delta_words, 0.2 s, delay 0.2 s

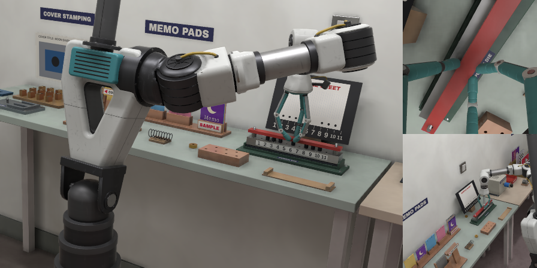R 312 457 1634, 3 100 5, -49 6 -87, 21, tips 0 -22 199, 10 10 197, -9 10 197. Base. Camera 530, 2 27 96, 100 -7 0

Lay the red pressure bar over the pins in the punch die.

R down 3 close 15t500512497i492492497m507492497 B500500500
